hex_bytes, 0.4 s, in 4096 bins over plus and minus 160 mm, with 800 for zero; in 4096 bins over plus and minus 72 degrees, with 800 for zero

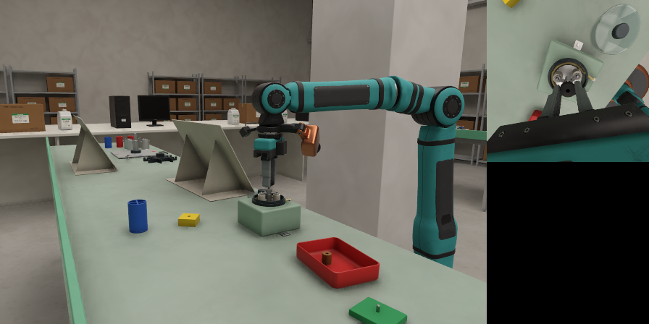R 71 219 938, 0 100 0, 43 0 90, 26. Camera 1248, 0 17 98, 100 0 0

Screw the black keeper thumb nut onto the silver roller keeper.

80380381B7FE7FFC6DD8E
